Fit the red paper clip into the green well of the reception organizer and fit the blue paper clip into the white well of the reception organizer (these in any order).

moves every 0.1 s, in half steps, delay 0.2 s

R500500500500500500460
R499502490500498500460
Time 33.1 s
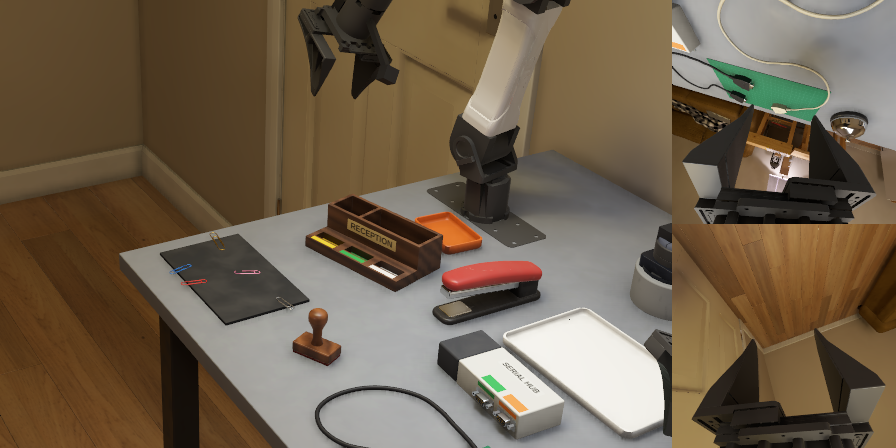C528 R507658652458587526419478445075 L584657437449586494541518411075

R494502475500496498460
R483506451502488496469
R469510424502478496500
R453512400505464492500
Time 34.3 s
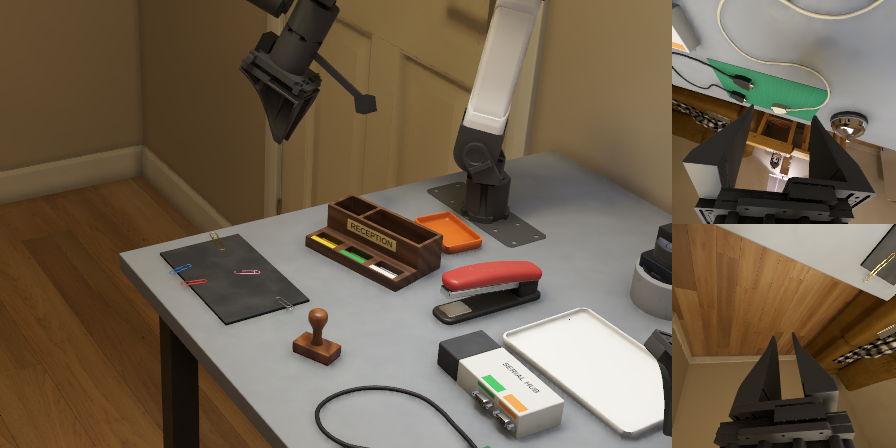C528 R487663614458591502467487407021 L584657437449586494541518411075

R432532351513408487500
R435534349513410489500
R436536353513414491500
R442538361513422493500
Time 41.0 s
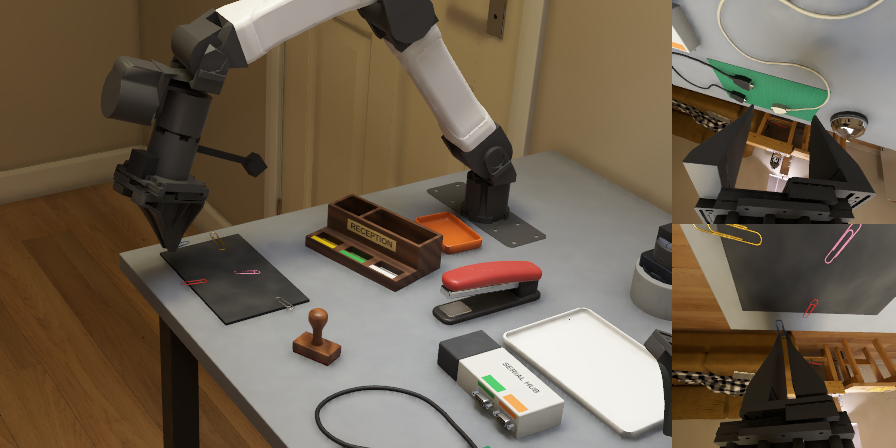C528 R458673554473594477574505433008 L584657437449586494541518411075

R628460481479396519500
R641470486477380512500
R653482491477370506500
R657490491476364504500
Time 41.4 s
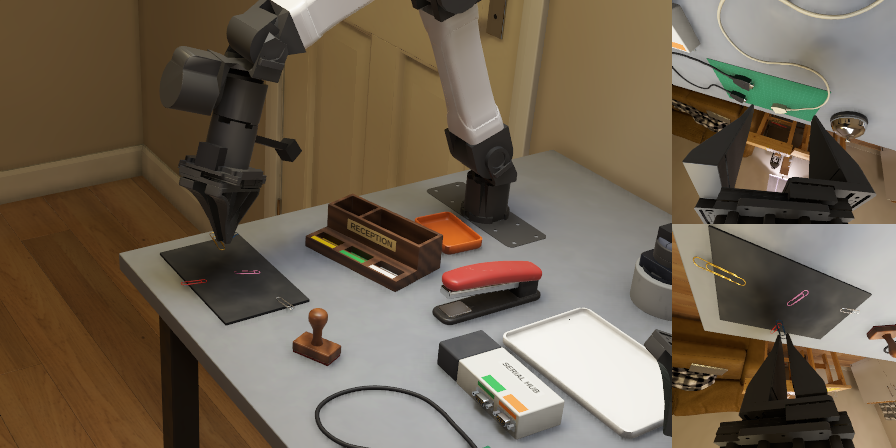C528 R473671554480593468590504456008 L584657437449586494541518411075

R665496492476362500500
R667498494476364496500
R665498494476372494500
R657500495476386494500
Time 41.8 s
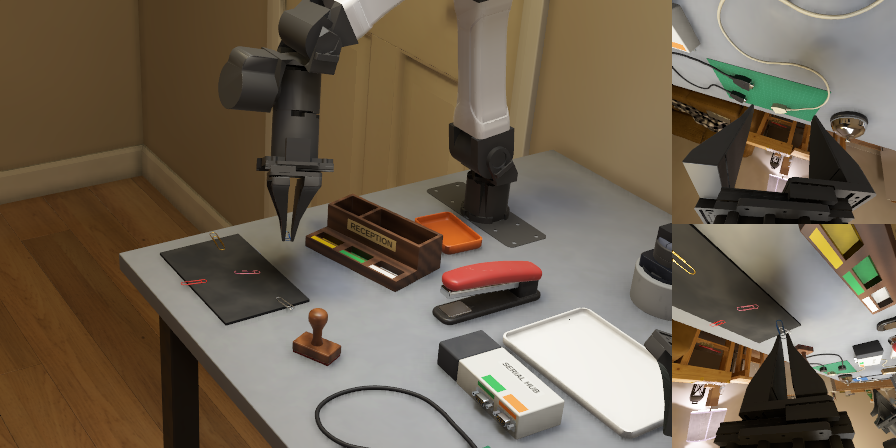C528 R496670554504589454598505517008 L584657437449586494541518411075

R647502496480406495500
R623504495482434497500
R593506489484462501500
R561506488
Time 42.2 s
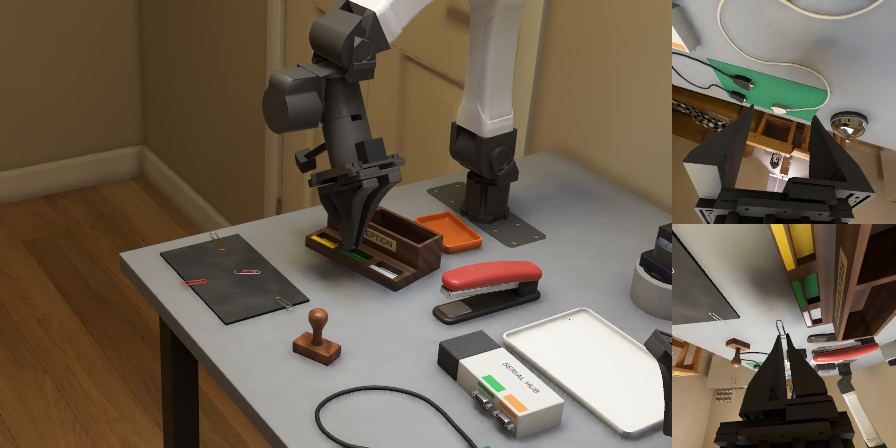C528 R514671553527585455580506559008 L584657437449586494541518411075

R537506489
hold
hold
hold
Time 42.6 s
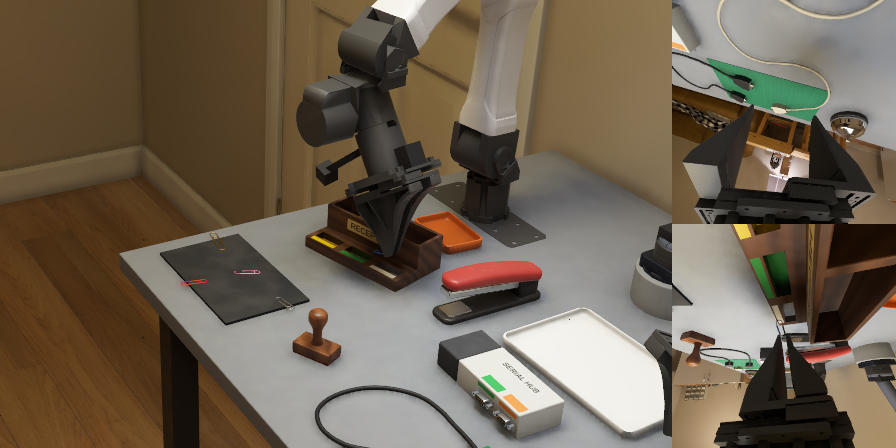C528 R527673553536583457570507571008 L584657437449586494541518411075

hold
hold
hold
hold
R512512499500498498500
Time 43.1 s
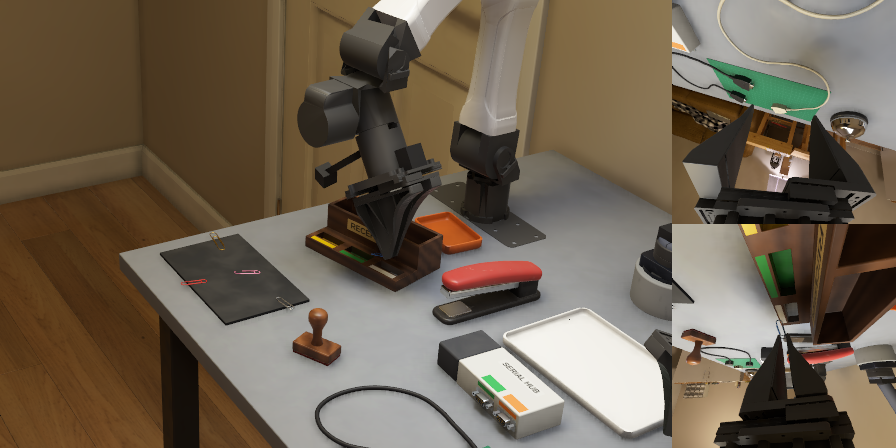C528 R526673552535583456569509571008 L584657437449586494541518411075

R516526505504496494500
R520534507507496492500
R519538509509496491500
R516538507
R514532505507498492500
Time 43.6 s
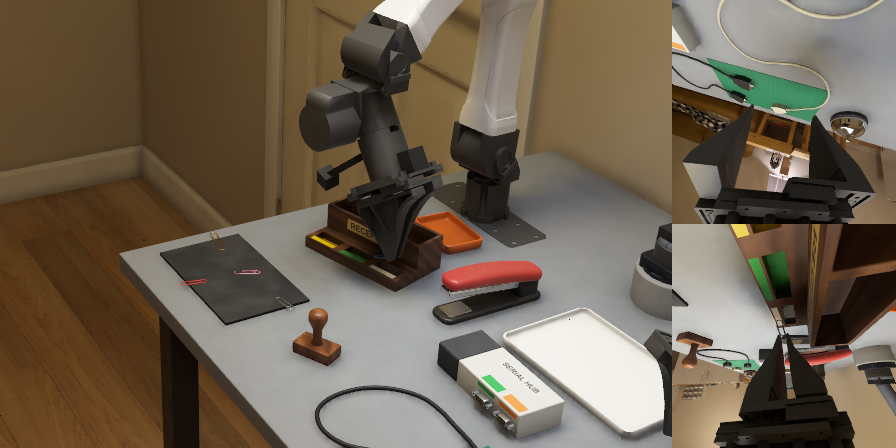C528 R527674552537583458569506572008 L584657437449586494541518411075

R510526505504498494500
R508524503504498494500
hold
hold
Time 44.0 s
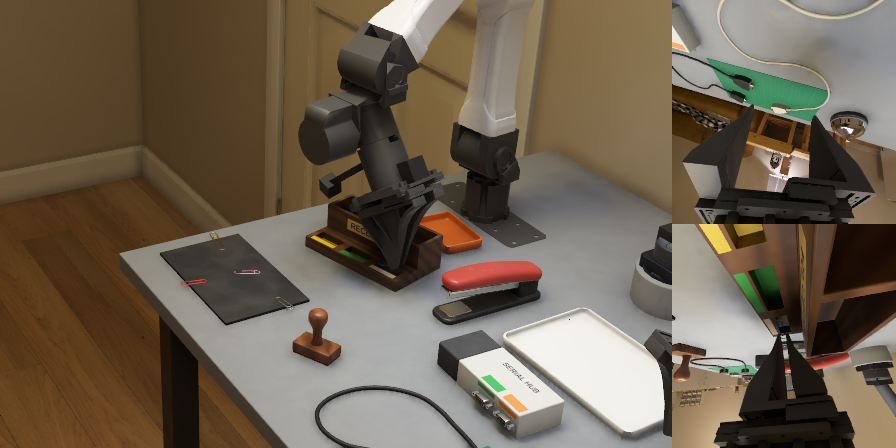C528 R529677553539583460569502572008 L584657437449586494541518411075

hold
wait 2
R506514500502498498503
hold
hold
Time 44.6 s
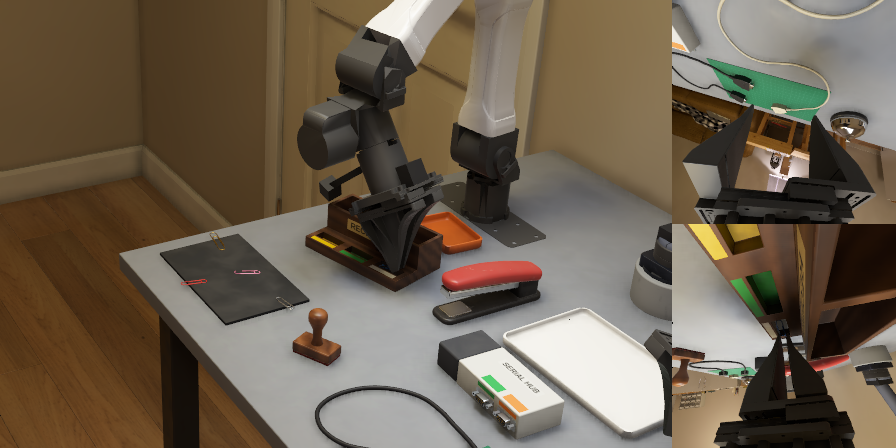C528 R529678554540583461569501572008 L584657437449586494541518411075

hold
R502506498500498502500
R498494496496498506500
R496482494491498509500
R495474492487498513500
R477466488489506515500
R449464486493522516500
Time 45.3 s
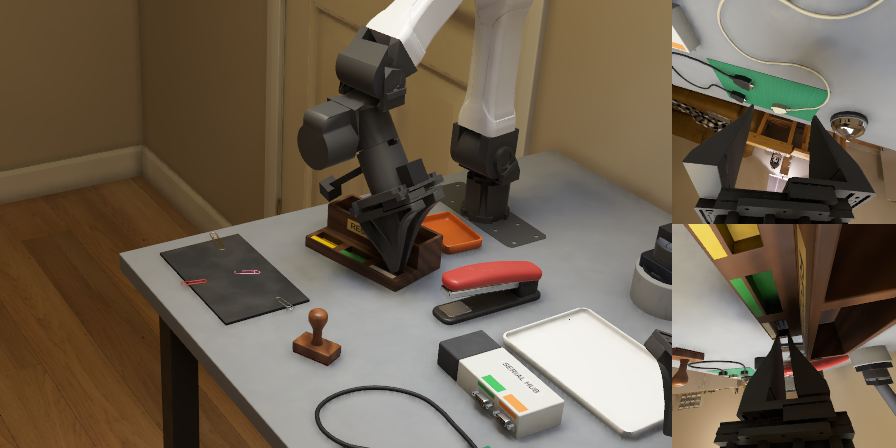C528 R529678553540583461569501572011 L584657437449586494541518411075

R421468484499542512504
R393468480503564512500
R369468477507586513500
R365480480511602509500
